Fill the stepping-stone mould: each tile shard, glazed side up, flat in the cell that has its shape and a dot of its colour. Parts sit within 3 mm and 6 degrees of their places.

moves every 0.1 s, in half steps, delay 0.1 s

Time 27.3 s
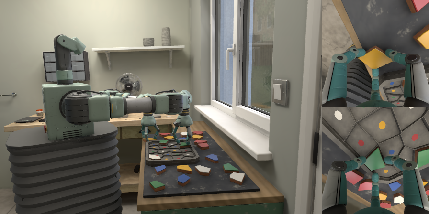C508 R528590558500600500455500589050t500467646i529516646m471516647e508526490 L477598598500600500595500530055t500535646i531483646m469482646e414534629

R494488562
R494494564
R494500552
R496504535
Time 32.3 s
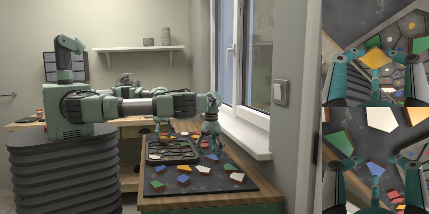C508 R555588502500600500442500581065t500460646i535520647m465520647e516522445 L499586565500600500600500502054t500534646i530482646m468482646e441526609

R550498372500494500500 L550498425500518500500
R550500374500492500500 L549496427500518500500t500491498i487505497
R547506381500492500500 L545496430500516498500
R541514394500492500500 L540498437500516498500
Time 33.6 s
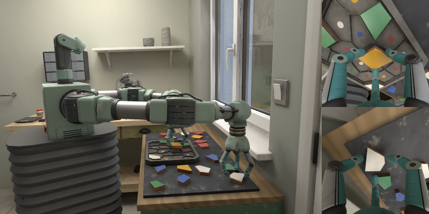C508 R570593464500600500434500575065t500460646i535520647m465520647e512524424 L514589542500600500598500480055t500534646i530482646m468482646e457526584

L496498503
R495496505 L494498503
hold
L494496503
hold
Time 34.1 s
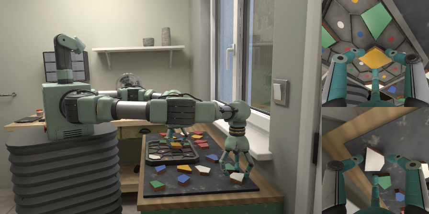C508 R570593464500600500434500575065t500460646i535520647m465520647e512524424 L514589543500600500598500480055t500534646i530482646m468482646e457527584

hold
hold
R498506500 L498508500
R498516500 L498518500500502500500
R496522501 L496526501
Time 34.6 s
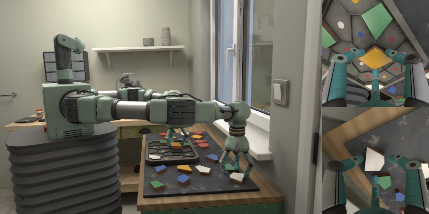C508 R570594464500600500434500575065t500460646i535520647m465520647e512524425 L514590543500600500598500480055t500534646i530482646m468482646e457527584

R496520503 L496522501
L496514501
hold
R496498501 Lm515508495
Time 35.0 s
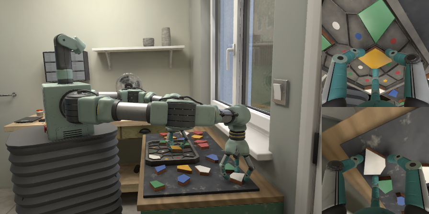C508 R570597465500600500434500575065t500460646i535520647m465520647e512526425 L514594543500600500598500480055t500534646i530482646m468482646e457529584

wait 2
R496498501t500505500i496497500m504498500 Lt500496499i494502499m508504498
Lt500501500i499500500m500501500
R496498501t500505500i496498500m504498500 Lt500502500i501499500m499499500
Rt500505500i496498500m504497500 Lt500503500i502499500m498499500
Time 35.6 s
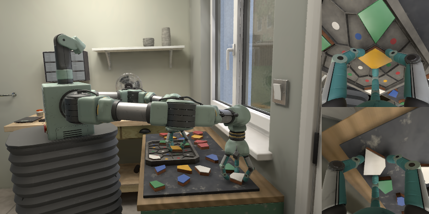C508 R570598465500600500434500575059t500463647i533519647m467519647e512526425 L514594543500600500598500480056t500535647i531482647m468482646e457530584

Rt500505500i496498500m504497500 Lt500503500i503498500m497498500
Rt500501500i499500500m501500500
Rt500504498i494496498m506497498 Lt500502500m499499500
Rt500508497i489493496m511494496 Lt500502500
R496494501t500511497i486491495m515491495 L496492503i501500500
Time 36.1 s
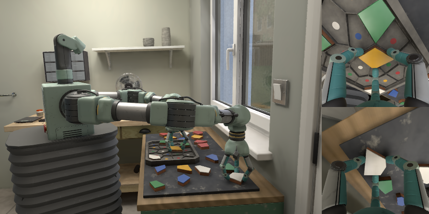C508 R570598465500600500434500575054t500466646i530518647m469518647e512526425 L514594543500600500598500480064t500539647i534480647m465480647e457529584

R496484501t500511497 L496484503
R494470503m513492496 L495472509500496500500
R491452508500496500500 L495462517500490500500
R481442521500490500500 L492464538500484500500
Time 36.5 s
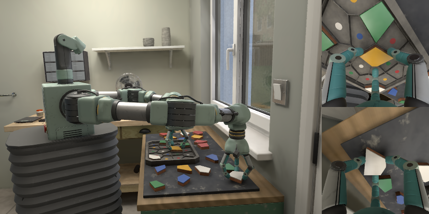C508 R570596465500600500434500575052t500466646i530517646m471517646e512526425 L514591543500600500598500481065t500540647i535480647m465480647e457528584

R468440542500484500500 L490474561500480500500
R454452564500480500500 L489488581500478498500
R440470587500478500500 L488496595500478498500
R430484601500476500500 L487498604500478500500
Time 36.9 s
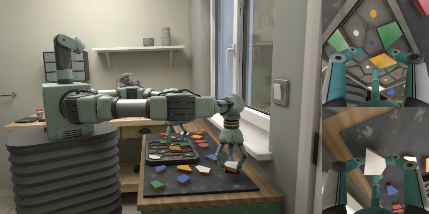C508 R565587472500600500427500569052t500466646i530517646m471517646e512521425 L513587554500600500600500492065t500540647i535480647m465480647e454525590

R423494610500476500500 L487498606500478500500
R419496613500476500500 L487496606500478500500
R418496613500476500500 L487496606500478500500e470508541
R418496613500476500500 L486496608500478500500
